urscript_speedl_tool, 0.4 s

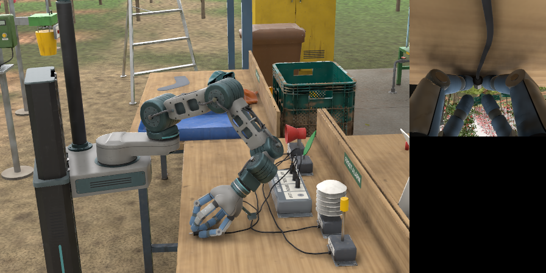R -46 821 1510, -73 67 -10, -38 -53 -76, 24, tips 0 -22 157, 22 0 157, 0 21 157, -22 0 157. Base. Camera 847, -1 33 94, 100 4 0

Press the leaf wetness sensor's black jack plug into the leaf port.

speedl(in_tool([0.003, -0.004, 0.004, 0.00, 0.00, 0.00]), a=5)
rq_move(239)
set_thumb([0.000, 0.016, -0.008])
set_index([-0.025, 0.000, -0.012])
set_middle([0.000, -0.019, -0.013])
set_ring([0.017, 0.000, -0.012])
set_base([0.000, 0.000, 0.000])
